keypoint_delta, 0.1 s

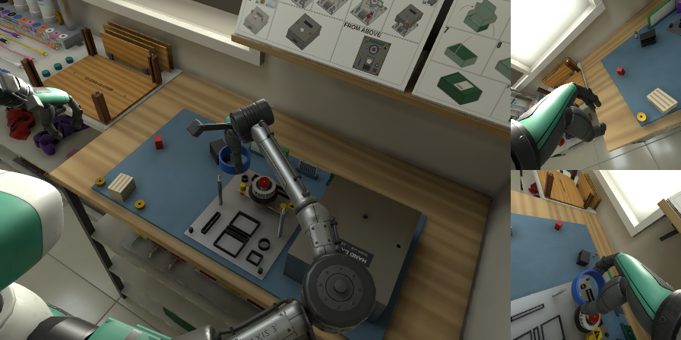R -24 640 621, 1 100 1, -20 -1 98, 69, tips 15 1 125, 24 85 126, 6 84 125, -10 42 56, -22 41 51. L -438 642 691, 0 100 -1, -49 0 -87, 34, tips 15 -22 124, 24 -71 125, 6 -72 126, -10 -40 66, -22 -39 59. Base. Camera 811, 3 75 66, 100 -4 0

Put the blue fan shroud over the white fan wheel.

R548505483495499514505500486t500509501i500495500m500495499r500500500l501499501 L500500500t500500500i500500500m500500500r500500499l500500500 B500500500
